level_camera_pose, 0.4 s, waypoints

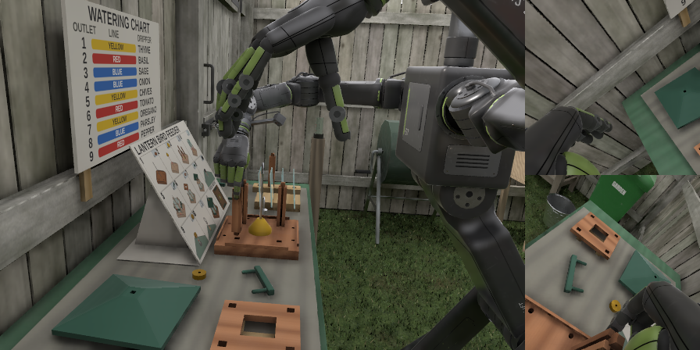R -48 296 927, -1 100 0, -10 0 -100, 8, tips 17 30 124, 16 61 125, 7 45 62, -10 43 56, -22 42 51. L 27 62 426, 0 100 0, 100 0 -8, 96, tips 15 12 123, 21 -106 124, 4 -106 125, -13 -107 122, -28 -104 102. Base. Camera 1271, 1 26 97, 100 -4 0
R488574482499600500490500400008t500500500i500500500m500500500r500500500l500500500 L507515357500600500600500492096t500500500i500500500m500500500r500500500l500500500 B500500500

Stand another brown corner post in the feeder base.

R488574482499600500491500400000t502517495i502482494m500499501l501499501
